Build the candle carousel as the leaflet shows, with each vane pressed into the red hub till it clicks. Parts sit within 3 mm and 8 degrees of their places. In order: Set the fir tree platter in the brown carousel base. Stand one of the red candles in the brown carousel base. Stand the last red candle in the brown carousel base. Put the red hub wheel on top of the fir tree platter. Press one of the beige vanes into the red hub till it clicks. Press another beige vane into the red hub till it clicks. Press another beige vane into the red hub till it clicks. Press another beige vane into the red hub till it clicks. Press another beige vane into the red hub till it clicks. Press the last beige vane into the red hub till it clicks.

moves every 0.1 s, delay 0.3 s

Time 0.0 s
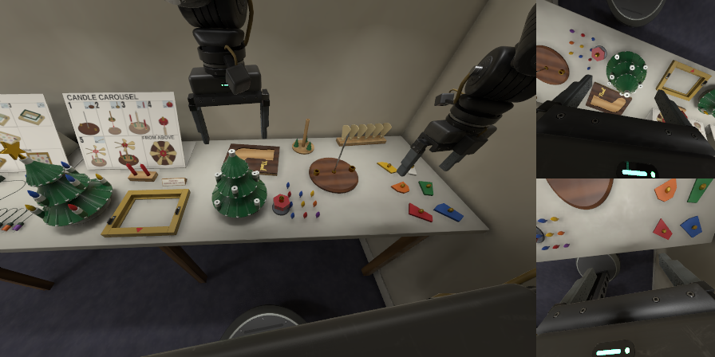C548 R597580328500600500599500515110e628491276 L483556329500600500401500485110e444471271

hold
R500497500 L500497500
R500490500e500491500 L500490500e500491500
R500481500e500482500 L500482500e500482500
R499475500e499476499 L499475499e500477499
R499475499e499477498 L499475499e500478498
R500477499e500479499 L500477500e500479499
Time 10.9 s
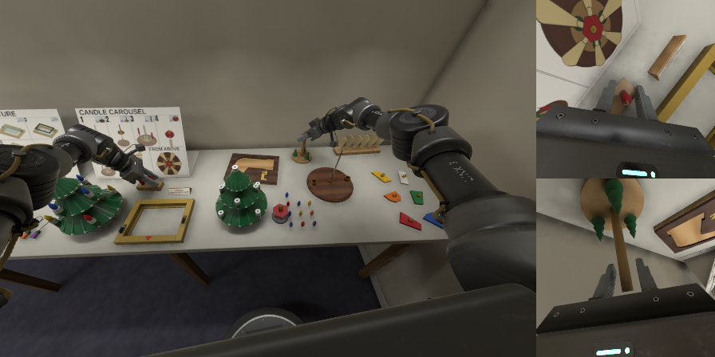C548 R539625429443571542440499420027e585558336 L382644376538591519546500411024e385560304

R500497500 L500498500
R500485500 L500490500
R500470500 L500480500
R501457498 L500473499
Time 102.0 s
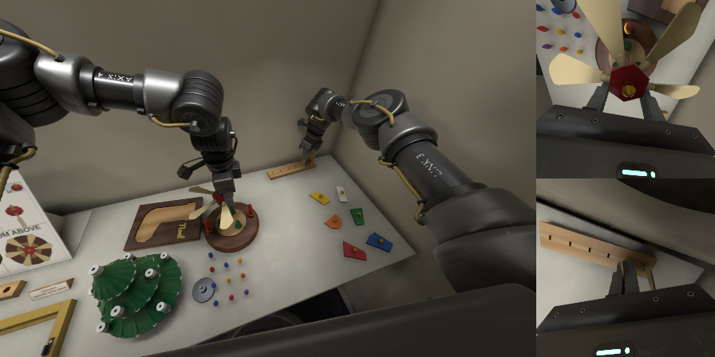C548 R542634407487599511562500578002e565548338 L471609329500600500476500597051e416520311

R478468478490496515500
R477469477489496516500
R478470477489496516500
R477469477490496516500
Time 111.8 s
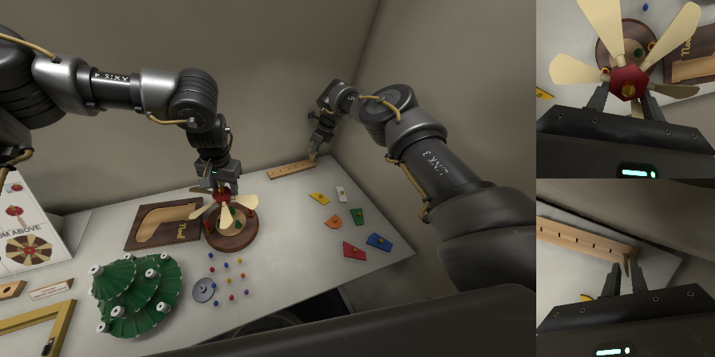C548 R552634410486599511563500578018e564553338 L468609333500600500404500528051e414520311

R500500500
hold
R500499500500500500482
hold
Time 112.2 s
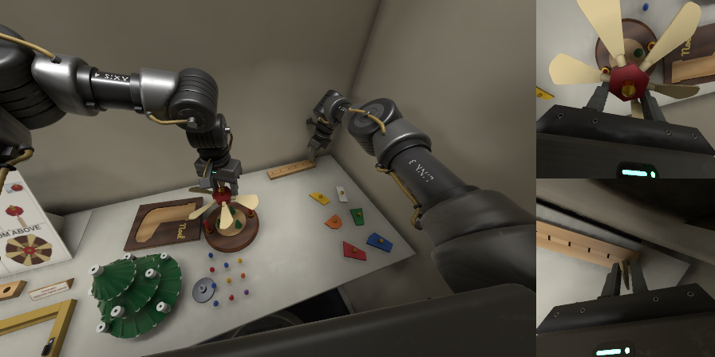C548 R552638411487598511563500578018e563556338 L468609333500600500404500528051e414521311

R500500500
hold
R500498500
R500487500
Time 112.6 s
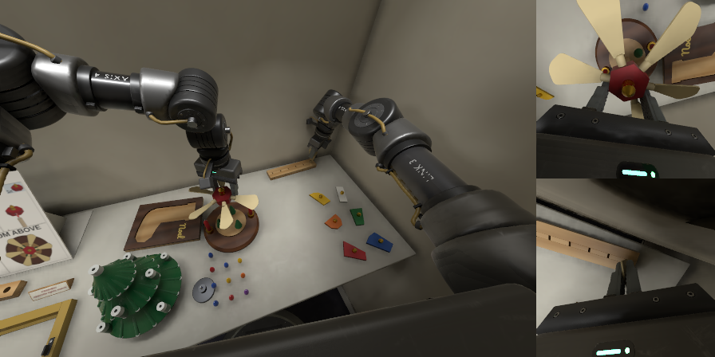C548 R552638411486598511563500578002e563556338 L468609333500600500404500528051e414521311

R498473499500500501500
R491463492497499505500
R483461483494498509500
R476462477491496513500
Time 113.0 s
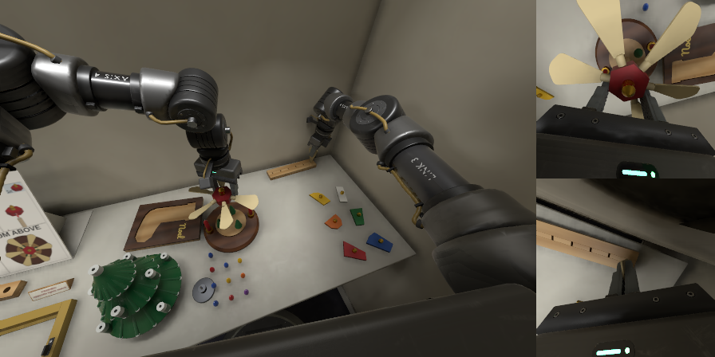C548 R551633411486598511563500578002e564551338 L468609333500600500404500528051e414520311

R473465474490496515500
R472467473489496516500
R472466473489496516500
R472467473489496516500
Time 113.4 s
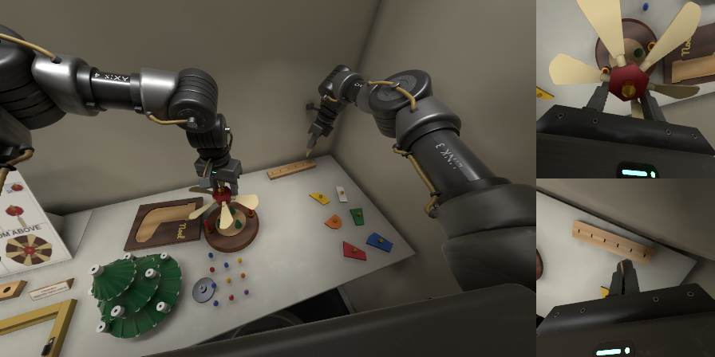C548 R542617402470595500558519580002e569540337 L468609333500600500404500528051e414521311

R472468473490496516500
R472473473489496516500
R472476474489496516500
R472481474489496516500
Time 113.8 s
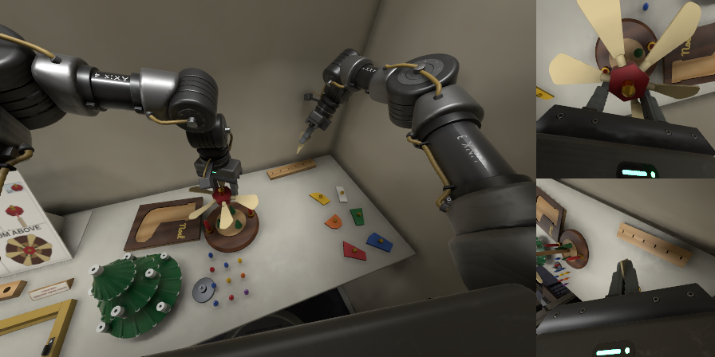C548 R531603392450585484547542578002e574535336 L468609333501600500404501528051e414521311

R472484474490496516500
R473489474490496516500
R474493474489496516500
R474498474489496516500
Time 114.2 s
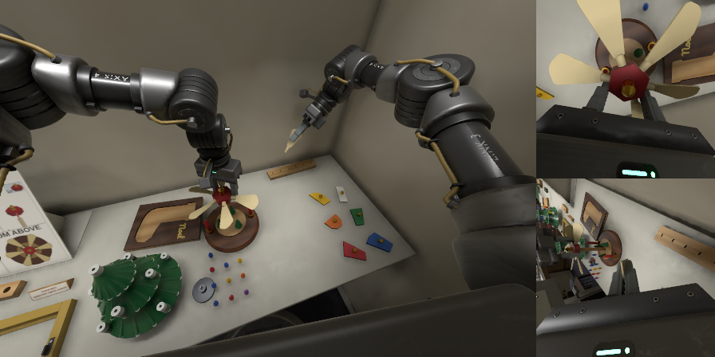C548 R519595381433568469530562572002e578537336 L468609333501600500404501528051e414521311

R474502475490496515500
R475506475490496515500
R475509475490497516500
R475513475490497516500
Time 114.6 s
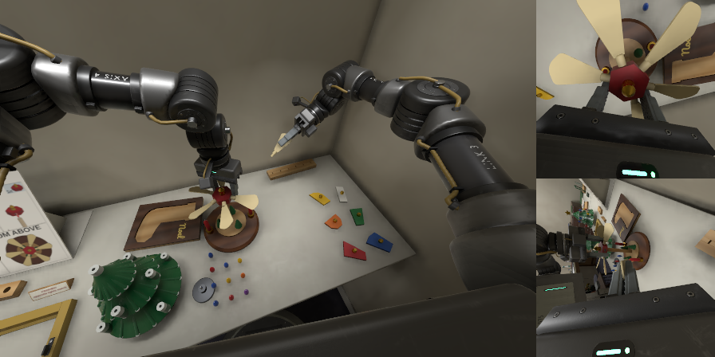C548 R507593370423546456510577563002e581548337 L468609333500600500404500528051e414521311

R476515476490496516500
R476516475489496516500
R476515476490497515500
R475515475491497514500
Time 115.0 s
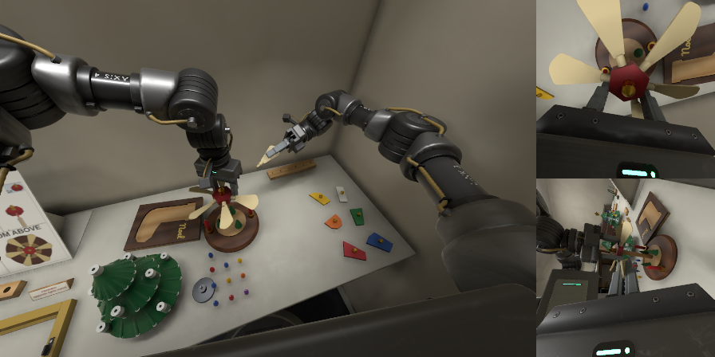C548 R497598359418520447488585551002e581565336 L468609333500600500404500528051e414520311

R474513475492497513500
R477508477494498508500
R482504482497499504500
R491501490
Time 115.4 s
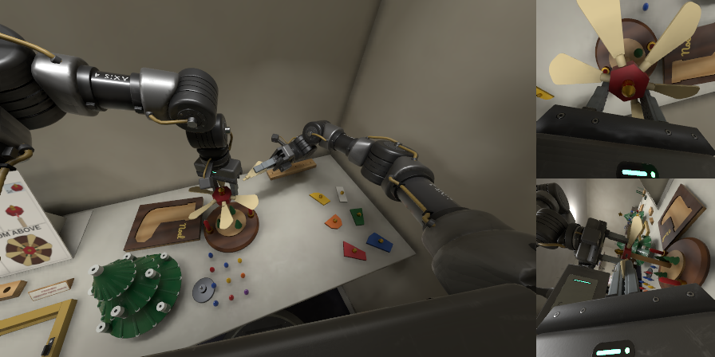C548 R486604349419496442468587538002e575582333 L468609333500600500404500528051e414520311

hold
hold
R500499500
hold
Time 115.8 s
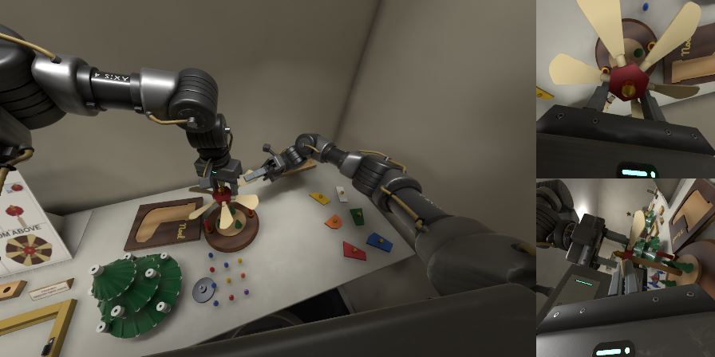C548 R481605344420491441465587535002e574588331 L468609333500600500404500528051e414521311

hold
hold
R497500496
R494499492500500499500
R492499491
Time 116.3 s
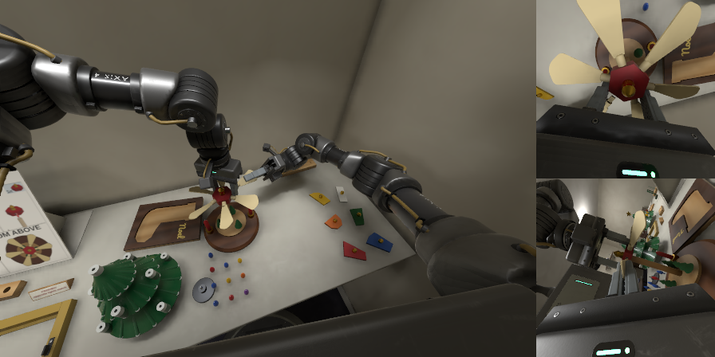C548 R481605344420491441465587535002e574588331 L468609333500600500404500528051e414521311

R493499492
R493500493 L501500500
R493500493 L502500501
R494500493 L503500503
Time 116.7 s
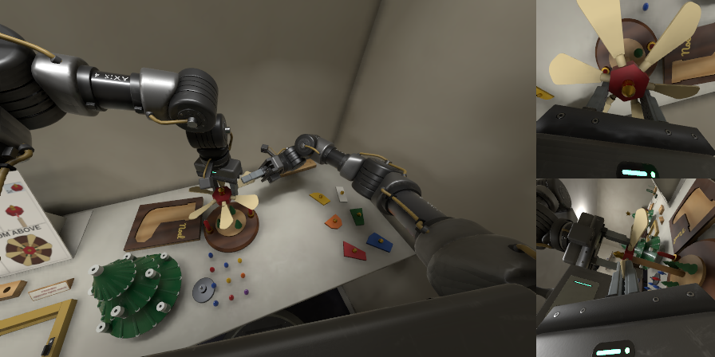C548 R479605341419492441466587535002e574591330 L468609333500600500404500528051e414520311

R492500492 L504499504
hold
R493499493
R497499497500499500500 L503499502
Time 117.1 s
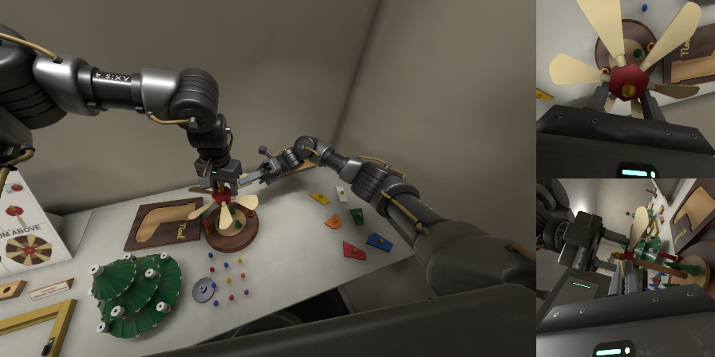C548 R478605340419492442466587536002e574593329 L468609333500600499404500528051e414521311

R501499501 L501499500
R502499502 L500500499
hold
hold
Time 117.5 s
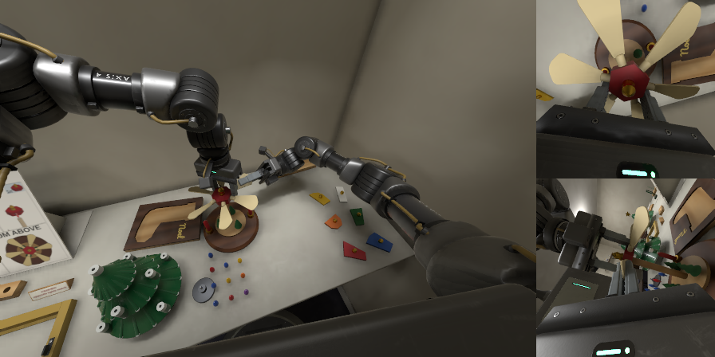C548 R478605340419492442465587535002e574593329 L468609333500600500404500528051e414520311

hold
hold
R501500501500501500516
hold
hold
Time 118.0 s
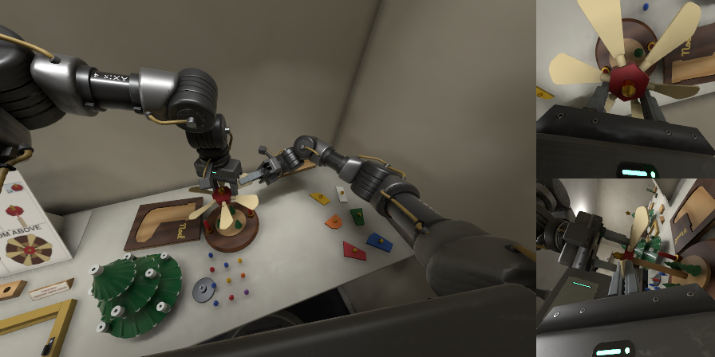C548 R478605340420492441465587535002e574592329 L468609333501600500404501528051e414521311

hold
hold
hold
R505500505
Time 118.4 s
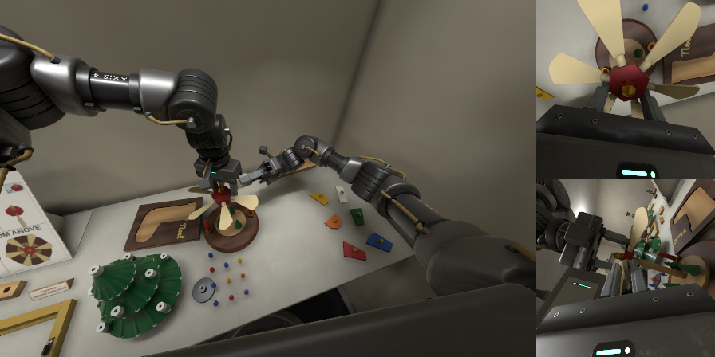C548 R478605340419492442466587536018e574592329 L468609332500600500404500528051e414521311

R513500513
R522498522
R530497529
R532493532e498464513 L500500499500504500500
R531488531e499467510 L501500499500510500500
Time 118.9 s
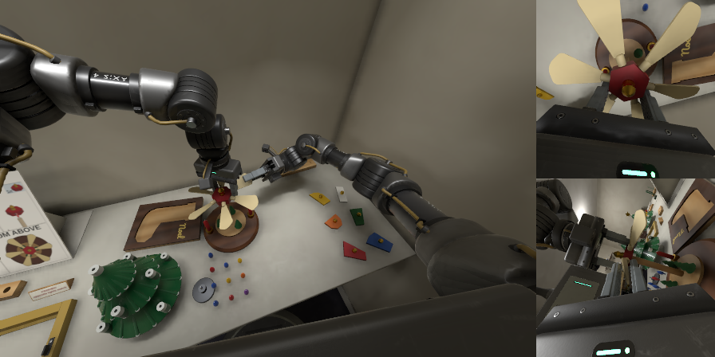C548 R483605345419492442466587536018e575587331 L468609332500600500404500528051e414521311

R526486526e500475507 L502500499500515500500
R520488519 L503500499500517500500
R512492512 L503500499500517500500
R505496505 L503500499500516500500
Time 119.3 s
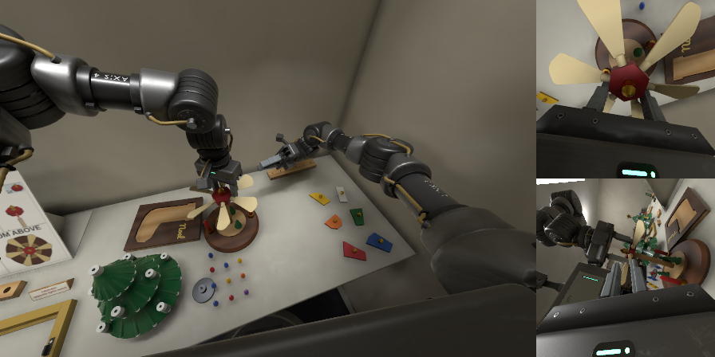C548 R496601358419492442466587536018e574574335 L469609332500600500408500540051e414520311

L502499499500512500500
hold
L500500500500501500510
L500500500500500500507
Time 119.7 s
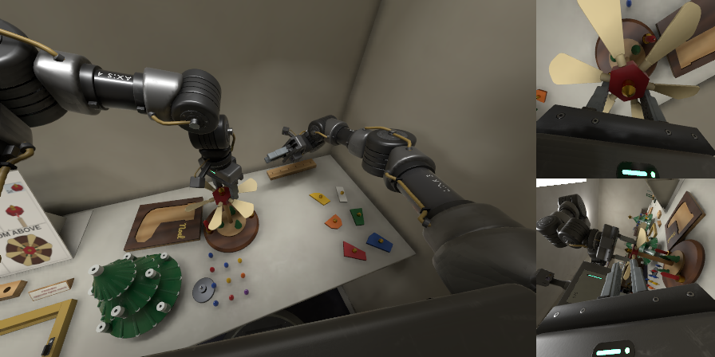C548 R499599361419492442466587536018e574571336 L470609332500600500420500559051e416519311

hold
hold
L500495500
L500485500
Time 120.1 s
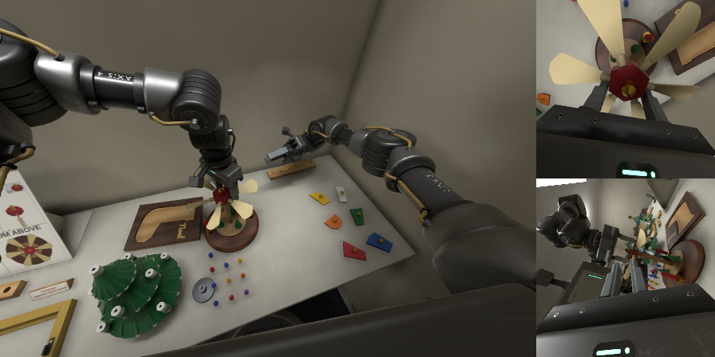C548 R499599361419492442466587536018e574571336 L470609332500600500420500560058e416519311

L500476499e500479491
L500471499e502470487
L500465499e503469485
L500458500e501470484
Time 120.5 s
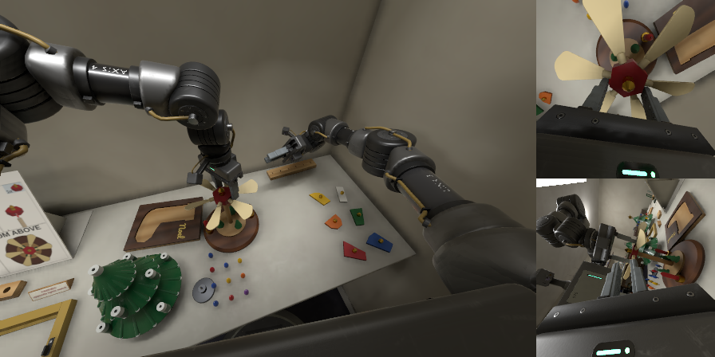C548 R499599361419492442466587536018e574571336 L470603332500600500420500560058e416515309

L500459500e502471483
L500466500e504472483
L500478500e505479486
L500490500
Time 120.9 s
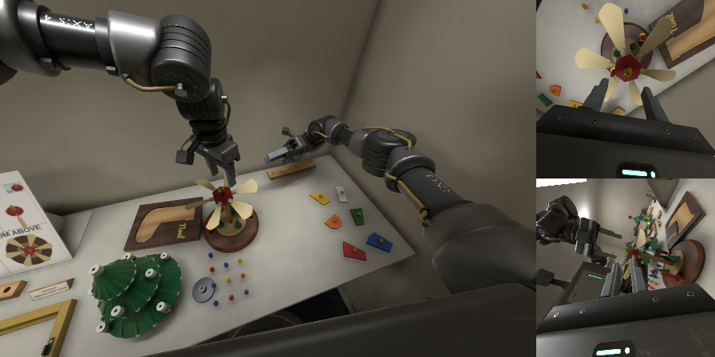C548 R499599361419492442466587536018e574571336 L470587332500600500420500560058e417502302

L500498500
hold
hold
hold
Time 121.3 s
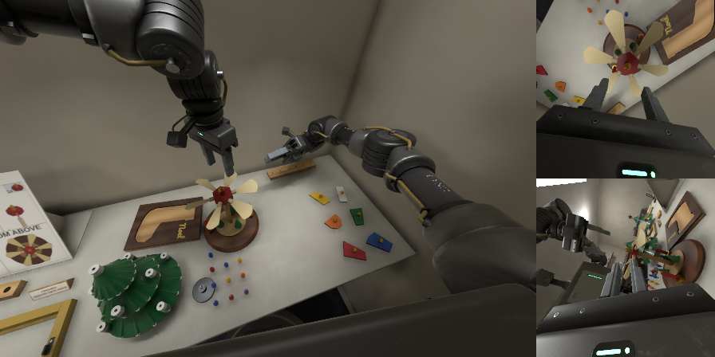C548 R499599361419492442466587536018e574571336 L470581332500600500420500560058e418496299

hold
hold
hold
hold
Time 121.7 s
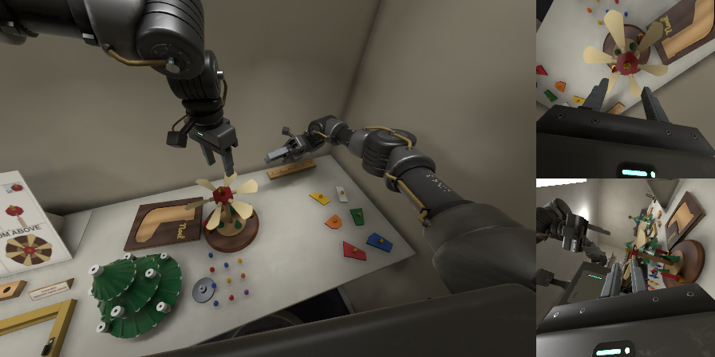C548 R499599361419492442466587536018e574571336 L470581332500600500420500560058e418496299

hold
hold
hold
hold
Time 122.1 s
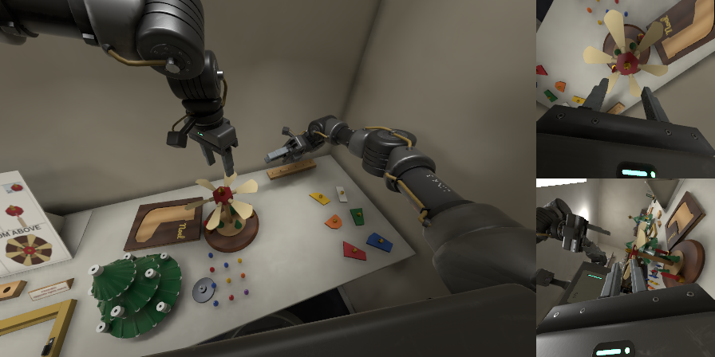C548 R499599361419492442466587536018e574571336 L470581332500600500420500560058e418496299

hold
hold
hold
hold
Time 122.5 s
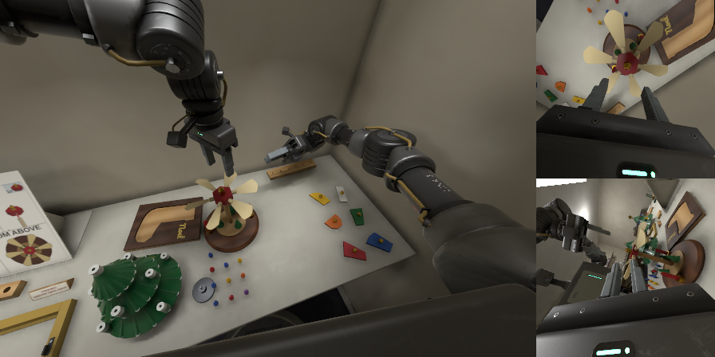C548 R499599361419492442466587536018e574571336 L470581332500600500420500560058e418496299

done
